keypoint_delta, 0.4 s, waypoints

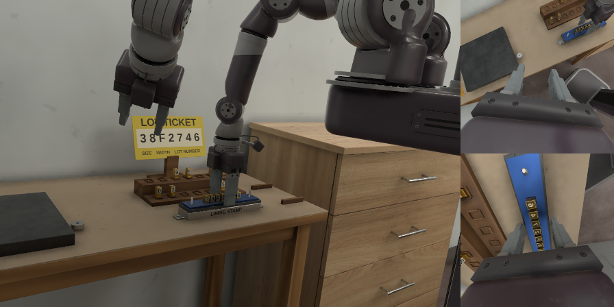R 11 326 1004, 1 100 0, 58 0 -82, 54. L -141 106 705, -20 77 61, 98 21 6, 50. Base. Camera 1147, 2 21 98, 100 -10 0

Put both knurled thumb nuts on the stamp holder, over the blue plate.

R510455522494496502490503519 L436553565516535430532531479 B500500500
